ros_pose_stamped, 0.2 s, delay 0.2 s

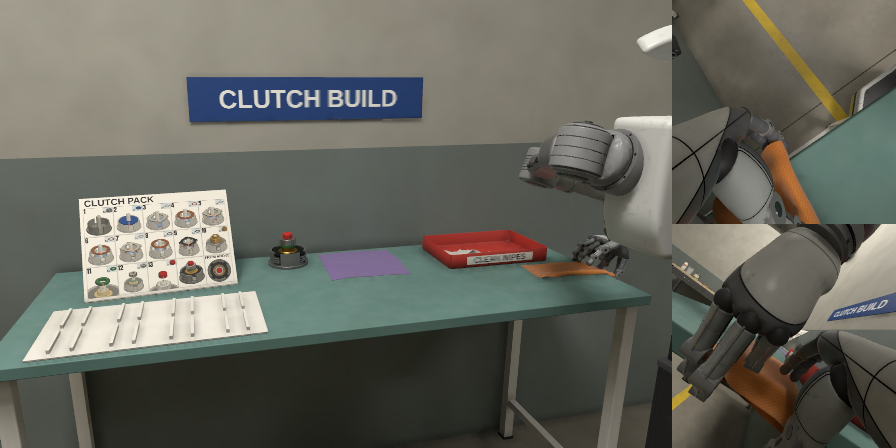R 558 -217 -5, -1 63 -78, 0 78 63, 82, tips 11 2 134, 25 100 136, 7 100 136, -11 43 71. L 470 -196 9, 0 64 -77, 0 77 64, 83, tips 11 -2 134, 26 -100 135, 7 -101 135, -11 -43 71. Base. Camera -841 984 564, 94 -23 -25, -24 -97 0
right_pose: {position: {x: 0.5576, y: -0.2172, z: -0.0051}, orientation: {x: 0.002, y: -0.942, z: -0.335, w: 0.002}}
right_gripper: {position: 0.0825}
right_thumb: {thumb_x: 0.0106, thumb_y: 0.0018, thumb_z: 0.1344}
right_index: {index_x: 0.0255, index_y: 0.1005, index_z: 0.1356}
right_middle: {middle_x: 0.0070, middle_y: 0.1005, middle_z: 0.1355}
right_ring: {ring_x: -0.0108, ring_y: 0.0432, ring_z: 0.0710}
left_pose: {position: {x: 0.4700, y: -0.1957, z: 0.0089}, orientation: {x: 0.002, y: -0.940, z: -0.341, w: 0.001}}
left_gripper: {position: 0.0828}
left_thumb: {thumb_x: 0.0105, thumb_y: -0.0016, thumb_z: 0.1341}
left_index: {index_x: 0.0259, index_y: -0.1002, index_z: 0.1353}
left_middle: {middle_x: 0.0068, middle_y: -0.1008, middle_z: 0.1352}
left_ring: {ring_x: -0.0106, ring_y: -0.0430, ring_z: 0.0714}
base: {forward: 0.0000, left: 0.0000, turn_left: 0.000}

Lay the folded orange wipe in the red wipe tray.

right_pose: {position: {x: 0.5567, y: -0.1934, z: -0.0060}, orientation: {x: 0.002, y: -0.941, z: -0.338, w: 0.001}}
right_thumb: {thumb_x: 0.0104, thumb_y: 0.0019, thumb_z: 0.1344}
right_index: {index_x: 0.0254, index_y: 0.1002, index_z: 0.1356}
right_middle: {middle_x: 0.0069, middle_y: 0.1003, middle_z: 0.1355}
right_ring: {ring_x: -0.0108, ring_y: 0.0431, ring_z: 0.0702}
left_pose: {position: {x: 0.4699, y: -0.1896, z: 0.0088}, orientation: {x: 0.002, y: -0.940, z: -0.342, w: 0.002}}
left_gripper: {position: 0.0831}
left_thumb: {thumb_x: 0.0103, thumb_y: -0.0014, thumb_z: 0.1342}
left_index: {index_x: 0.0259, index_y: -0.1004, index_z: 0.1353}
left_middle: {middle_x: 0.0067, middle_y: -0.1010, middle_z: 0.1352}
left_ring: {ring_x: -0.0106, ring_y: -0.0432, ring_z: 0.0708}
